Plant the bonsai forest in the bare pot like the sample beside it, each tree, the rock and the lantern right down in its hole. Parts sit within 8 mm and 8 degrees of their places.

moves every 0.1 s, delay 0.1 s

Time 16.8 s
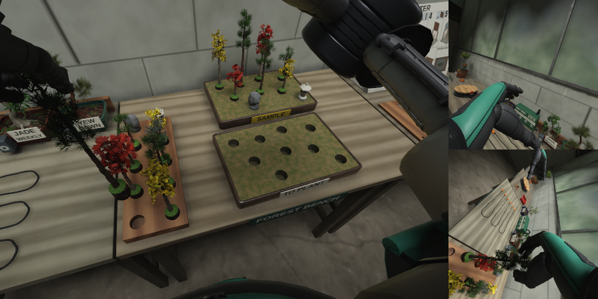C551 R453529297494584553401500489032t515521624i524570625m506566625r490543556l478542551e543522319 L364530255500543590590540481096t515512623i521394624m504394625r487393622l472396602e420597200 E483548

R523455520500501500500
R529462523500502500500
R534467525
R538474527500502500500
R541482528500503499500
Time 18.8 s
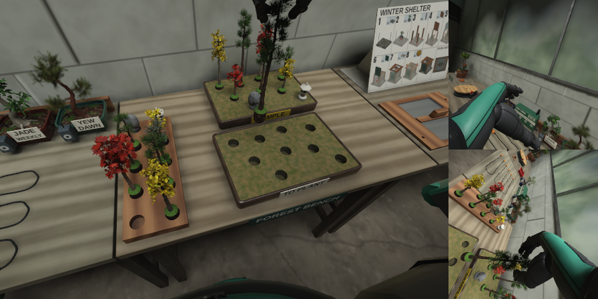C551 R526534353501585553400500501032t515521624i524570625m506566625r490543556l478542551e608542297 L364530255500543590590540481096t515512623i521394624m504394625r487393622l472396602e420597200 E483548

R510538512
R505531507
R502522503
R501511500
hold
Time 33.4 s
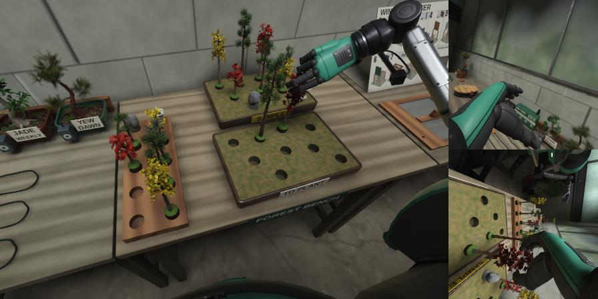C551 R550578370451571550428500431044t515516624i524576625m506574625r490543556l478542551e605566288 L364529254500543590590540481096t515512623i521394624m504394625r487393622l472396602e420597200 E483548

hold
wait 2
Rt501509499i499495500m500495499
R501499499t500503500i500498500m500498500
Rt500499500i500501500m500501500
Rt500499500i500501500m500501500
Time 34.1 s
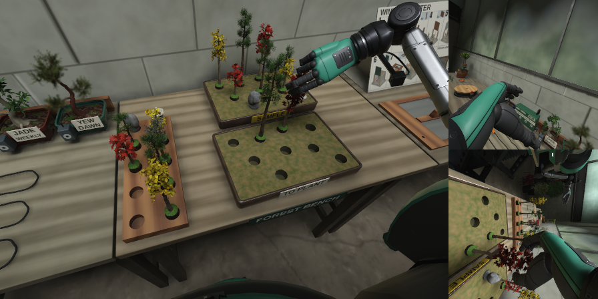C551 R551578370451571550428500431045t515515624i524576625m506574626r490543556l478542551e605566288 L364529254500543590590540481096t515512623i521394624m504394625r487393622l472396602e420597200 E483548

Rt500499500i500502500m500502500
Rt500498500i500503500m500503500
Rt500496500i500505500m500506500r500499501l500499501
Rt500497500i500503500m500506500r500499502l500500503
Rt500499500i500502500r500498506l500499504
Rr500499504l501497504
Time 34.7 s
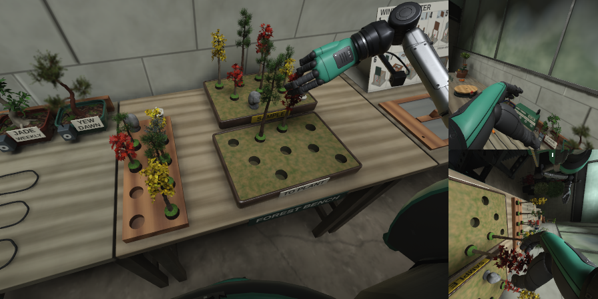C551 R551578370451571550428500431055t515511624i524582625m506581626r490542557l478541552e605566288 L364529254500543590590540481096t515512623i521394624m504394625r487393622l472396602e420597200 E483548

R503494496r500499507l501498505
R508488492r500499505
R511483488r500499503
R512481486r500500502l500500502
R508484484e512491489
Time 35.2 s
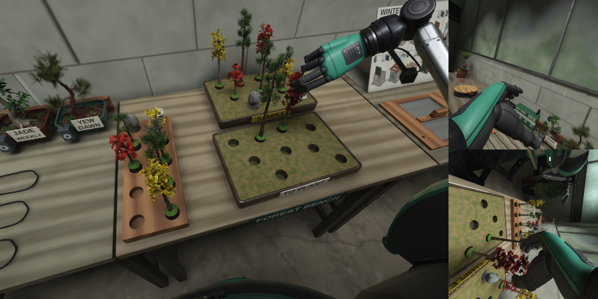C551 R553574367451571551428500431056t515511624i524582625m506582626r490540565l479539558e608564286 L364529254500543590590540481096t515512623i521394624m504394625r487393622l472396602e420597200 E483548

R501489482
R491492476499500499500
R481495470
R471495467498501499500
R464496467497502499500
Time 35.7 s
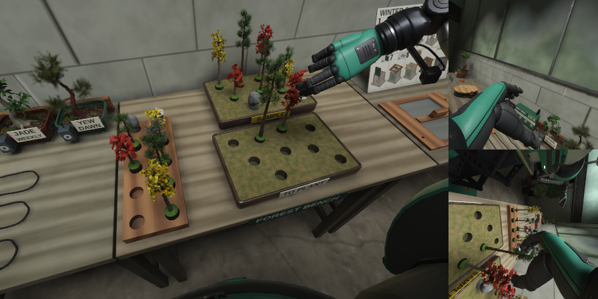C551 R552569355452572550428500431056t515511624i524582625m506582626r490540566l478539560e613564278 L364530255500543590590540481096t515512623i521394624m504394625r487393622l472396602e420597200 E483548

R459497470497502498500
R456498474497501498500e501498502
R454498477497501498500
R453498480498502498500
R452498482498502499500
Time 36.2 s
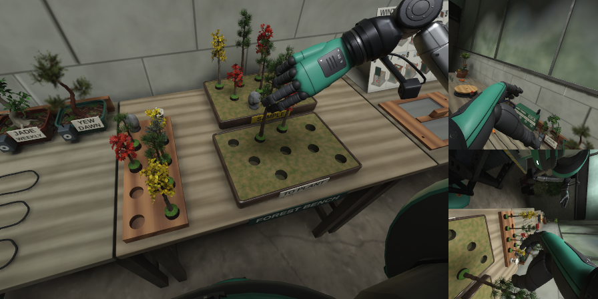C551 R530567339457577548425500433056t515511624i524582625m506582626r490540566l478539560e613564277 L364530255500543590590540481096t515512623i521394624m504394625r487393622l472396602e420597200 E483548

R451498482497502499500
R451498483497502499500
R451499484497502499500
R450499484497502498500
R450499483498502498500
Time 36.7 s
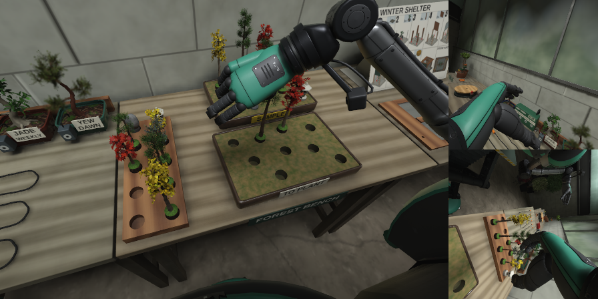C551 R504567329462581546423499437056t515511624i524582625m506582626r490540566l478539560e604565290 L364529255500543590590540481096t515512623i521394624m504394625r487393622l472396602e420597200 E483548

R451499481498502498500
R453500480497502498500
R458502480498502499500
R465503481499501499500
R475505486
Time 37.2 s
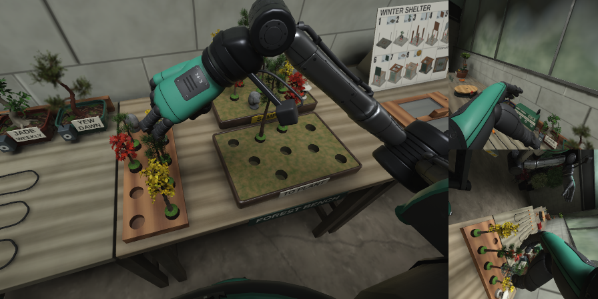C551 R479567318467584543420500440056t515511624i524582625m506582626r490540566l478539560e582569304 L364530255500543590590540481096t515512623i521394624m504394625r487393622l472396602e420597200 E483548

R484506491499500500500
R492504496
hold
R500500500
hold
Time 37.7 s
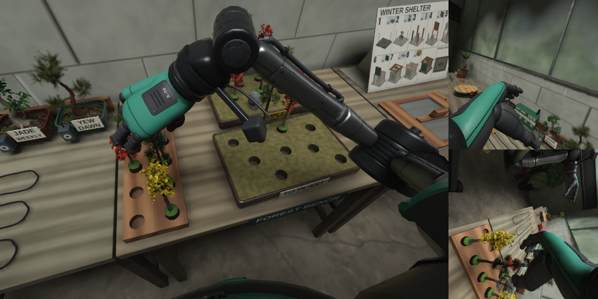C551 R471569313468585542420500440056t515511624i524582625m506582626r490540566l478539560e575571306 L364529255500543590590540481096t515512623i521394624m504394625r487393622l472396602e420597200 E483548

hold
R497507504
R494515508
R493520510
R492521510501500501500t500502500i500498500m500498500
R493518509t501505500m500497499r500500499l501500499
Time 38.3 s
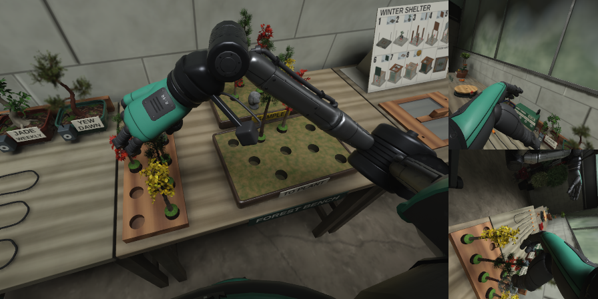C551 R469575316468585542420500440056t515511624i524582625m506582626r490540566l478539560e574573304 L364529255500543590590540481096t515512623i521394624m504394625r487393622l472396602e420597200 E483548

R495514506t500502500m500498500r500499500l501500500
R498507504
Rt500499500
hold
Rt500502500i500497500m500497500r500501500
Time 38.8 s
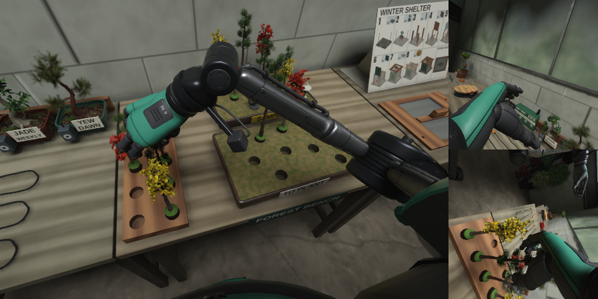C551 R466581319467584543420500440052t515514624i524580625m506580626r490540566l479539560e574575303 L364529255500543590590540481096t515512623i521394624m504394625r487393622l472396602e420597200 E483548

Rt500505500i500495500m500494500
Ri500495500
Rt500504500i500495500m500494500
Rt500499500i500495500m500499500
Rt500500499i500499500m500499499
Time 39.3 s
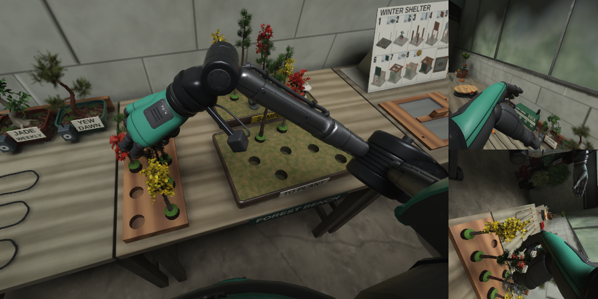C551 R466581319467584543420500440043t515517625i524575626m506574626r490540566l479539560e574575303 L364529255500543590590540481096t515512623i521394624m504394625r487393622l472396602e420597200 E483548

Rt500506499i500499500m500497499r500500499l500500499
Rt501512498i499498499m500495498r500500497l500500498
Rt501513499i499495499m500494499l500500497
Rr500500497
Ri500494499m500493498r500500497l501500497
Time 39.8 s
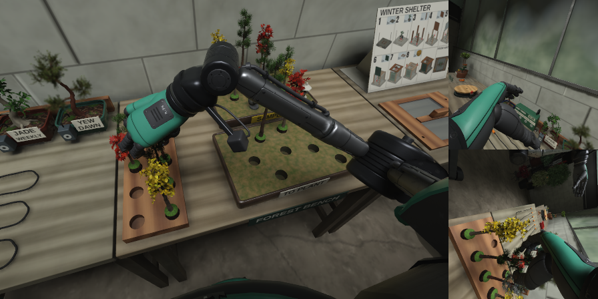C551 R466581319467584543420500440041t515518624i523574625m506574625r490540564l479539557e574575303 L364529255500543590590540481096t515512623i521394624m504394625r487393622l472396602e420597200 E483548

Rt500511498r500500497
Rr500500497l501501498
R500499500r500500497l500500498
R500492500
R500483500r500501497l500500498
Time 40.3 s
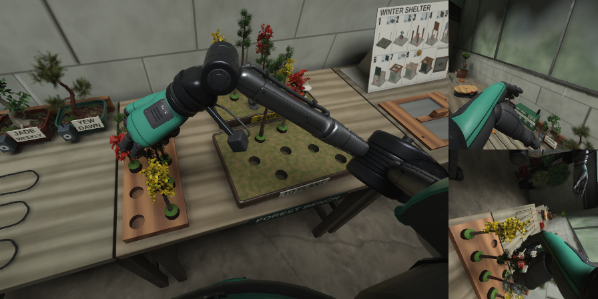C551 R466580319467584543420500440041t515518624i524574625m506573625r491540559l479540554e574574303 L364529255500543590590540481096t515512623i521394624m504394625r487393622l472396602e420597200 E483548

R501479500
R503478501
R512479504500501500500r499501499l500501499e502494503
R523482508500502500500
R535485512500503500500
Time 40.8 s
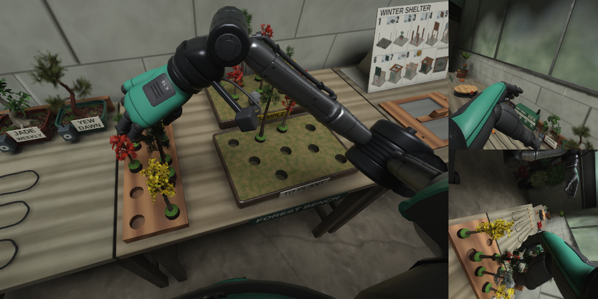C551 R470569320468584543419500441041t515518624i524574625m506573625r490541557l479540552e573571306 L364530255500543590590540481096t515512623i521394624m504394625r487393622l472396602e420597200 E483548

R545487515500505499500r500501499l500501499
R549490516500507499500
R550492517500507500500
R550494517499507500500
R550496517499508499500
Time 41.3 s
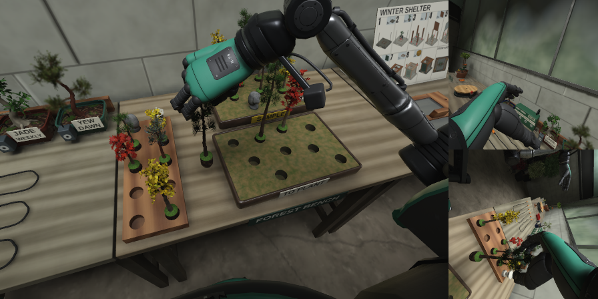C551 R495564329472584547414499450041t515518624i524574625m506573625r490542556l478542551e592566300 L364530255500543590590540481096t515512623i521394624m504394625r487393622l472396602e420597200 E483548

R550498518500508499500
R550499518500508499500
R550500517500508500500e532482468
R550501517500508500500e526487468
R550503517500508499500e517498471
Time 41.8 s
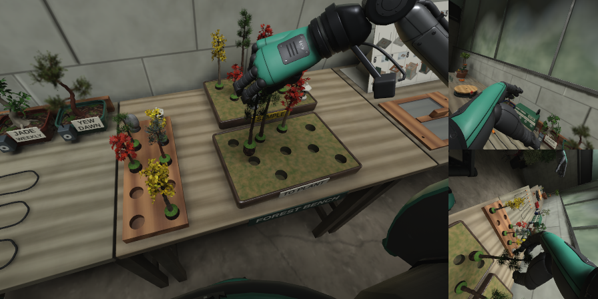C551 R522563339479584550407499463041t515518624i524574625m506573625r490542556l478542551e613557284 L364530255500543590590540481096t515512623i521394624m504394625r487393622l472396602e420597200 E483548

R549505517500508499500
R545508516500507499500
R540511514500506499500
R529513510
R517513506499502499500
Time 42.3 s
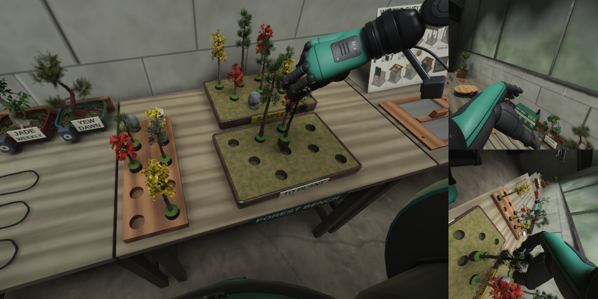C551 R546567348486584552403499475041t515518624i524574625m506573625r490542556l478542551e617562271 L364530255500543590590540481096t515512623i521394624m504394625r487393622l472396602e420597200 E483548

R507508502
R502503500
R500501500
hold
hold
hold
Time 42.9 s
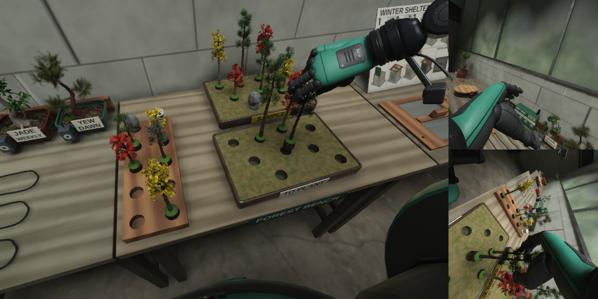C551 R549570349487585551403500476041t515518624i524574625m506573625r490542556l478542551e616565269 L364530255500543590590540481096t515512623i521394624m504394625r487393622l472396602e420597200 E483548

R499505501
R499512501
R500515501
R500515500
R500514500
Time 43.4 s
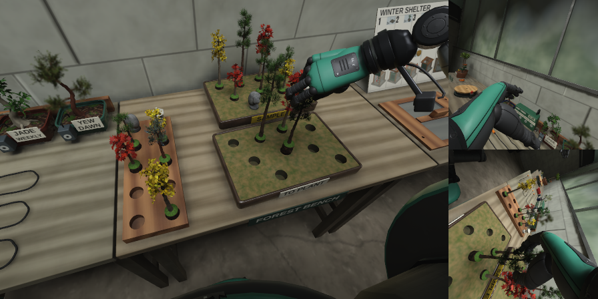C551 R549575349487585551403500476041t515518624i524574625m506573625r490542556l478542551e616567268 L364530255500543590590540481096t515512623i521394624m504394625r487393622l472396602e420597200 E483548

R500512500
R500509500
R500506500
hold
hold
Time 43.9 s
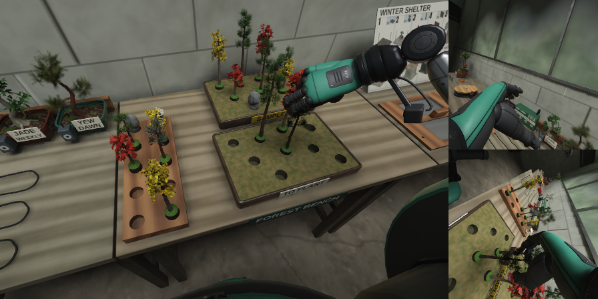C551 R549580349487585551403499476041t515518624i524574625m506573625r490542556l478542551e615569266 L364530255500543590590540481096t515512623i521394624m504394625r487393622l472396602e420597200 E483548

R500500499t500509499i499496500m500495499r500501500
R500499499t500503500i500499500m500498500r500501500
Rt500499500i500501500m500501500r500499500
Rt500499500i500501500m500501500r500499500
Rt500498500i500502500m500502500
Rt500498500i500503500m500502500
Rt500495500i500506500m500507500r500500501l500499501
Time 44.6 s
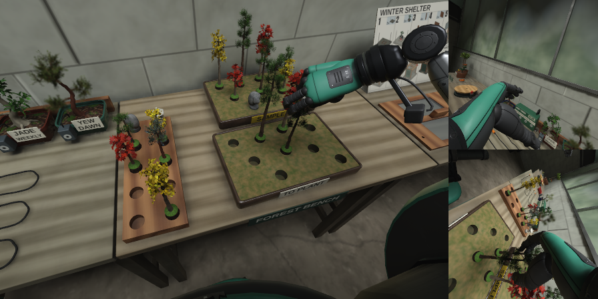C551 R549580349487585551403500476045t515515624i524576625m506575625r490542556l478542551e615569266 L364530255500543590590540481096t515512623i521394624m504394625r487393622l472396602e420597200 E483548

Rt500496500i500506500r500498503
Rr500499506l500499504
Rr500499504
R500499500r500500503l501499506
R501493496r500500502
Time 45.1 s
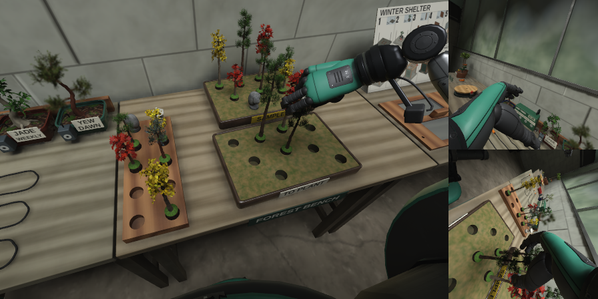C551 R549580349487585551403500476056t515511624i524582625m506582625r490540561l478540555e615569266 L364530255500543590590540481096t515512623i521394624m504394625r487393622l472396602e420597200 E483548

R502486491l501499504
R503481488r500500502l500500502
R503478486r500500502
R498481486r500500502
R492486487500499500500r500500502
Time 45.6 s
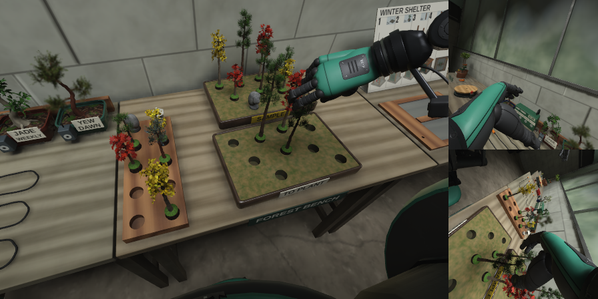C551 R550571343487585552403500476056t515511624i524582625m506582625r490540564l479539559e615569265 L364530255500543590590540481096t515512623i521394624m504394625r487393622l472396602e420597200 E483548

R482491484501494501500e502495502
R473494480501489501500e502494505
R468496479501486501500
R466497478501483502500
R467498479501482502500
